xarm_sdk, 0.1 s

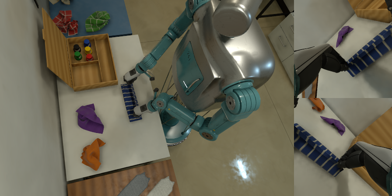R 357 -140 76, -1 0 -100, 100 4 -1, 0, tips 14 41 126, 20 52 126, 3 49 126. L 347 70 77, 0 1 -100, -100 -4 0, 0, tips 14 -39 125, 18 -52 126, 5 -49 125. Base. Camera 531 404 1275, -20 -33 -92, -96 23 12
right.set_servo_cartesian([357.3, -140.0, 76.3, -179.6, 0.2, 92.4])
right.set_gripper_position(0)
right.move_thumb(14.2, 40.6, 125.9)
right.move_index(19.7, 52.0, 126.0)
right.move_middle(3.1, 48.6, 126.2)
left.set_servo_cartesian([347.4, 70.1, 77.0, -179.7, 0.3, -87.4])
left.set_gripper_position(0)
left.move_thumb(13.6, -38.7, 125.3)
left.move_index(18.0, -51.7, 125.8)
left.move_middle(4.8, -49.3, 124.6)
base.move(0.0, 0.0, 0.0)

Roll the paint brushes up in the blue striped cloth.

right.set_servo_cartesian([372.5, -139.1, 76.4, -179.6, 0.2, 92.4])
right.move_thumb(16.8, 66.3, 116.1)
right.move_index(19.5, 34.1, 118.2)
right.move_middle(4.8, 39.3, 121.3)
left.set_servo_cartesian([362.5, 70.9, 77.5, -179.7, 0.3, -87.5])
left.move_thumb(17.0, -62.0, 116.5)
left.move_index(19.5, -34.9, 119.0)
left.move_middle(5.0, -44.3, 121.7)
base.move(0.0, 0.1, 0.0)
